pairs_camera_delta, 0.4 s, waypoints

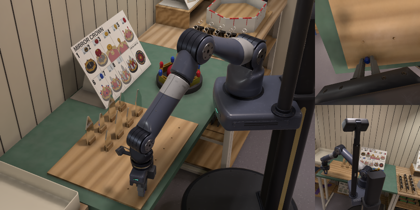R -50 286 1475, 1 80 60, 28 -57 77, 18. Base. Camera 1119, -1 -81 -59

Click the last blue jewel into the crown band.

position x=-1 y=-3 z=-1 rotation rx=+0.0 ry=+0.1 rz=-0.1 grip=-18 | base forward=+0 left=+0 turn_left=+0.0
